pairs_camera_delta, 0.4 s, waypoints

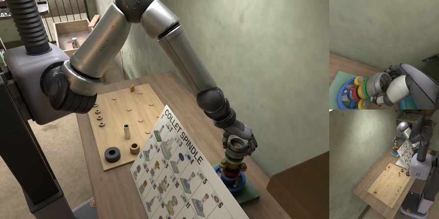R 217 113 711, 1 78 62, 98 12 -17, 50, tips 12 8 105, 19 71 105, 4 71 106, -11 65 102. Base. Camera 730, -1 -78 -62

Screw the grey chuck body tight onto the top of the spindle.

position x=-1 y=+0 z=-1 rotation rx=+0.5 ry=+46.1 rz=+36.8 grip=-15 thumb thumb_x=+3 thumb_y=+18 thumb_z=-2 index index_x=-1 index_y=-10 index_z=-1 middle middle_x=+1 middle_y=-6 middle_z=-1 ring ring_x=-1 ring_y=-1 ring_z=+0 | base forward=+0 left=+0 turn_left=+0.0
